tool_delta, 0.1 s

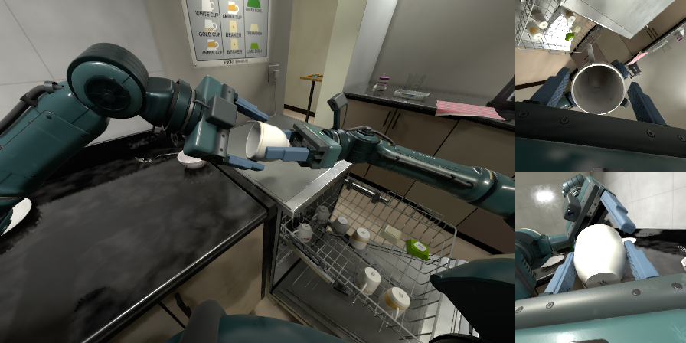R 17 149 287, -97 -15 -21, -22 2 98, 67. L 2 146 287, 76 53 37, 9 -65 75, 86. Base. Head -14 37. Camera 1226, 0 60 80, 100 0 0

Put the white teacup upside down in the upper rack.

R500500500500500500494 L500500500 B498500502 E501500
